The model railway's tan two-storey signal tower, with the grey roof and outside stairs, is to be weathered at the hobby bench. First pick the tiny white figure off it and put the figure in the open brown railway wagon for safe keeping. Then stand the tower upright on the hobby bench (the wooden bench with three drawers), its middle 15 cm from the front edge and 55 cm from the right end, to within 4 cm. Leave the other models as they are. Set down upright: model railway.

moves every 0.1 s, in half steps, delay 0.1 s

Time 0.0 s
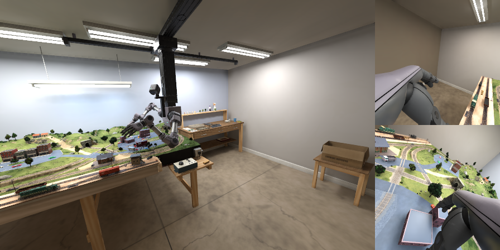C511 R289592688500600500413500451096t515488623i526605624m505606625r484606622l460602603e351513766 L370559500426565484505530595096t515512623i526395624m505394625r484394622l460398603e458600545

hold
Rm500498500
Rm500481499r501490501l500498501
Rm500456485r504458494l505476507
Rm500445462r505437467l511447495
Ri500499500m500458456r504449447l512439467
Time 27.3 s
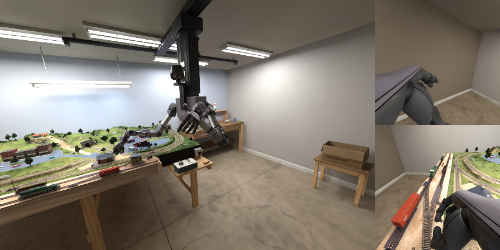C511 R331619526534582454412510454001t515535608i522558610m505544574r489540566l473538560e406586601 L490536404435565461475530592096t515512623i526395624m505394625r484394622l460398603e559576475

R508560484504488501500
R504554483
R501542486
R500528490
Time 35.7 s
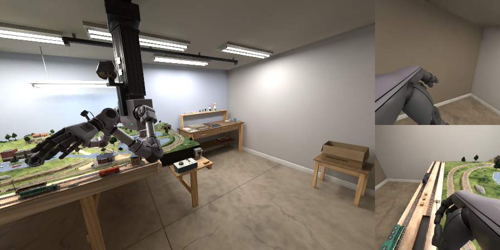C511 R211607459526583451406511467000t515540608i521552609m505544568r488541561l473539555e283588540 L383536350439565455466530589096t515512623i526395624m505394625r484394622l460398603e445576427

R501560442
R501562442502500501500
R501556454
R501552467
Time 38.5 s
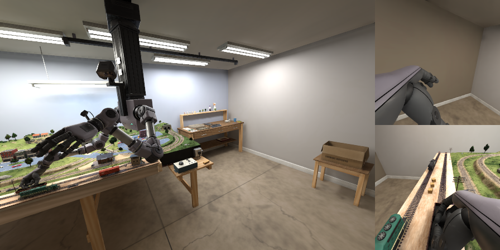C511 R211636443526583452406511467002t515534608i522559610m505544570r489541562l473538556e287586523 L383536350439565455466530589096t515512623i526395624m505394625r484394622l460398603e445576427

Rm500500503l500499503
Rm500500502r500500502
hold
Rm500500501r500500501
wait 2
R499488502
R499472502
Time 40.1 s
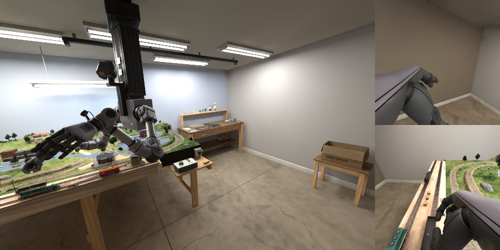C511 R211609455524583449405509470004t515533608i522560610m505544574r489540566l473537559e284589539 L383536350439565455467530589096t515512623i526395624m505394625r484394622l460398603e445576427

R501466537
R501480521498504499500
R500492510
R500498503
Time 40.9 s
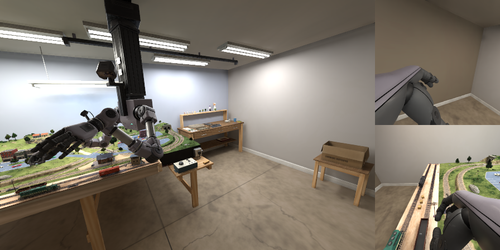C511 R211602462522582447404509474004t515533608i522560610m505544574r489540566l473537559e283589546 L383536350439565455466530589096t515512623i526395624m505394625r484394622l460398603e445576427

B493506498
B488510498
R502502501 B484514497
B479517495
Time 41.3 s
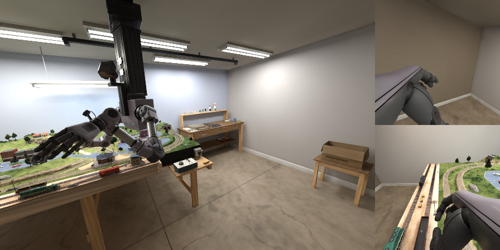C511 R216602464522582447404509475004t515533608i522560610m505544574r489540566l473537559e289589548 L387536351439565455467530589096t515512623i526395624m505394625r484394622l460398603e450576428

B474521494
B469525493
B466528493
B463531492
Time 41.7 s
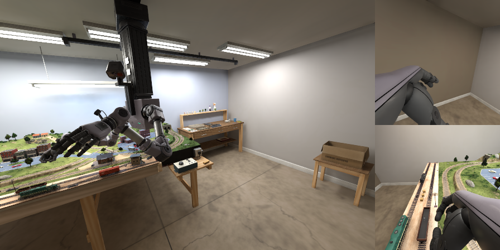C511 R229602471521582446403509477004t515533608i522560610m505544574r489540566l473537559e305589554 L398536355438565457469530590096t515512623i526395624m505394625r484394622l460398603e464576431

B459534491
B456537490
B452539489
B451540489
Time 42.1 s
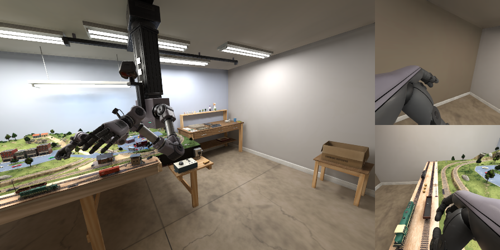C511 R251602481519582446403509479004t515533608i522560610m505544574r489540566l473537559e331589562 L417536360437565458471530591096t515512623i526395624m505394625r484394622l460398603e486576434

B449542489
B447545488
B446546488
B445546488
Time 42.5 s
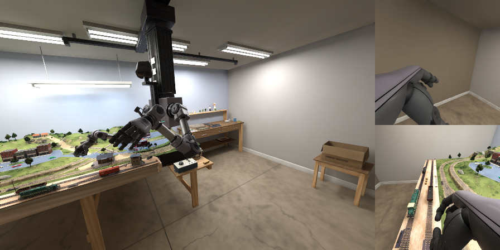C511 R279602492517582445402509483004t515533608i522560610m505544574r489540566l473537559e361589570 L440536365435565461475530592096t515512623i526395624m505394625r484394622l460398603e512576437

B444546488
B445545488
B445546487
B445546487
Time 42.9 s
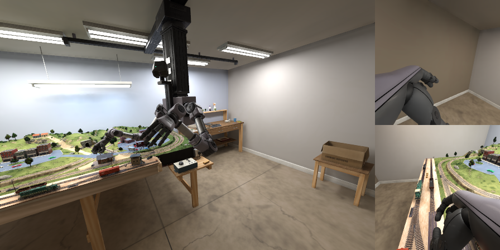C511 R308602503515582444401509487004t515533608i522560610m505544574r489540566l473537559e394589578 L465536370434565463478530593096t515512623i526395624m505394625r484394622l460398603e539576439

B446545488
B449543489
B451541489
B453539489
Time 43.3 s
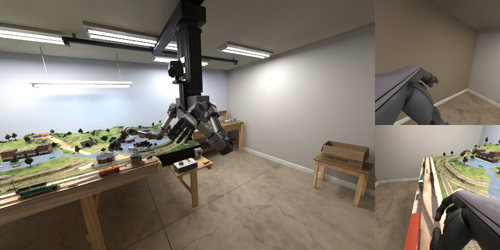C511 R337602512513582444401509490004t515533608i522560610m505544574r489540566l473537559e425589584 L488536374432565466481530594096t515512623i526395624m505394625r484394622l460398603e565576440

B456536490
B459534491
B462531492
B466528493
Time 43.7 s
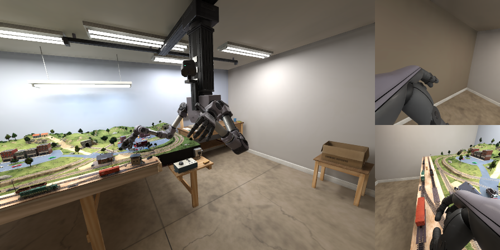C511 R363602520511582443401509494004t515533608i522560610m505544574r489540566l473537559e449589588 L510536376431565468484530594096t515512623i526395624m505394625r484394622l460398603e586576440

B470524493
B475520494
B479518495
B484514497
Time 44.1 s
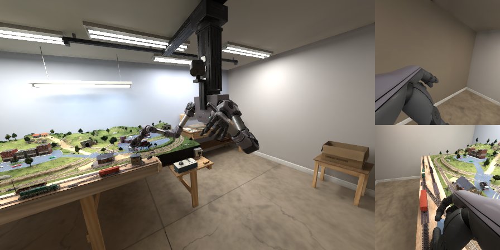C511 R378602524510582443401509495004t515533608i522560610m505544574r489540566l473537559e465589590 L522536378431565469486530594096t515512623i526395624m505394625r484394622l460398603e599576440

B489509498
B493505498
hold
hold
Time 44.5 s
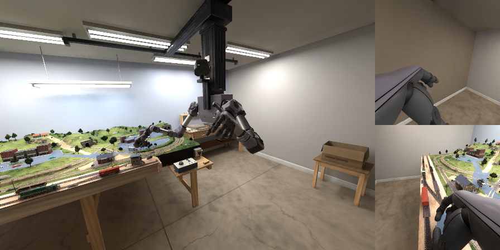C511 R382602525510582443401509496004t515533608i522560610m505544574r489540566l473537559e470589591 L525536378431565470487530594096t515512623i526395624m505394625r484394622l460398603e602576440

hold
hold
R503502500500506500500t500501500i500499500
R506504502500512500500i500498499
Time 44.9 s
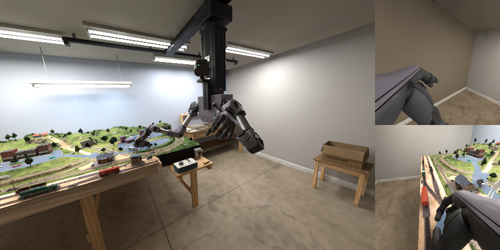C511 R381602525510582443400509497004t515533608i522560610m505544574r489540566l473537559e470589591 L525536378431565470487530594096t515512623i526395624m505394625r484394622l460398603e602576440

R510508503500520500500t500503499i500497499m500500498r500500498l500500498
R515508504500528503500t500501500i500499500m500500501r500499500l500500501
R516510503500534503500i500501501m500500501r500500501l500500501
R517512504499536502500m500500501r500500501l500500501
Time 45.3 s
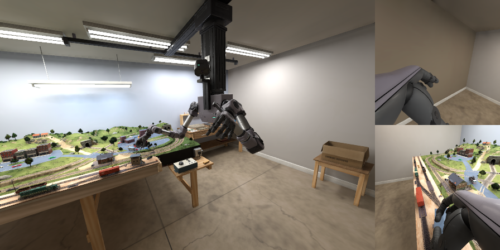C511 R384604525497582442402508517001t515534608i522558609m505544574r489540566l473537560e477593587 L525536378431565470487530594096t515512623i526395624m505394625r484394622l460398603e602576440

R517510504499534502500i500501500
R517510504500534503500
R516510503500534503500
R514512501500534500500
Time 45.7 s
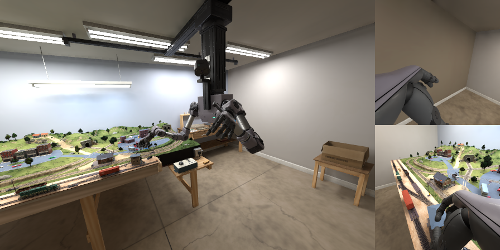C511 R387606526480581445410507542002t515534608i522559609m505544574r489540566l473537560e485597580 L525536378431565469487530594096t515512623i526395624m505394625r484394622l460398603e602576440

R516512503500536500500
R516512503500536503500
R516512503500534503500
R514512501500534500500
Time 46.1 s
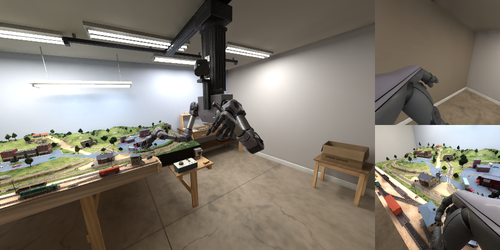C511 R390608527467580451422506562002t515534608i522559609m505544574r489540566l473537560e492599572 L525536378431565469487530594096t515512623i526395624m505394625r484394622l460398603e602576440

R514510501500534500500
R516510500500536503500
R517510501500536503500
R516510500499534502500
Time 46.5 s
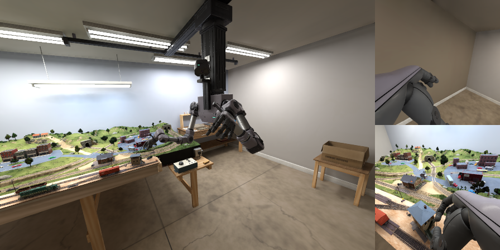C511 R393610528454580461441506581002t515534608i522559609m505544574r489540566l473537560e496598564 L525536378431565469487530594096t515512623i526395624m505394625r484394622l460398603e602576440

R514510501499534502500
R514512501502534501500
R513516500502534501500
R507522501499532502500
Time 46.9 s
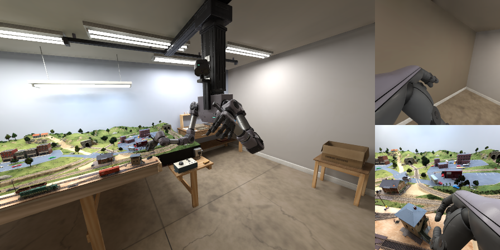C511 R396613529444579476467505594002t515534608i522559609m505544574r489540566l473537560e498596558 L525536378431565469487530594096t515512623i526395624m505394625r484394622l460398603e602576440

R499542502499524502500
R489560501500516500500
R483566499
R483560499
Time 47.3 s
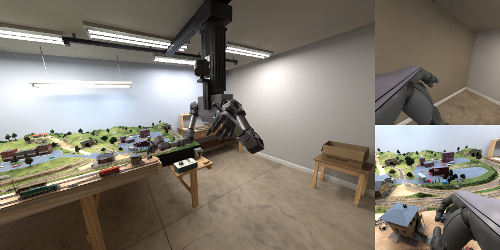C511 R394625529440579484480505598002t515534608i522559609m505544574r489540566l473537560e495595556 L525536378431565469487530594096t515512623i526395624m505394625r484394622l460398603e602576440

R487548500
R492528501
R496512499
hold
